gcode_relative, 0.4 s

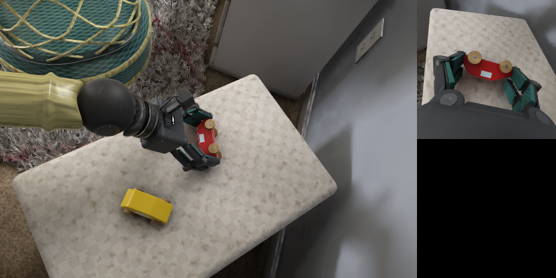R 725 128 476, 24 72 -65, 95 -31 1, 89. Camera 919 -65 1054, -30 32 -90, 44 88 17

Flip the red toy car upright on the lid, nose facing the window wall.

G91 G1 X0.0 Y-1.1 Z12.5 A-11.6 B-2.7 C5.7 S79.3
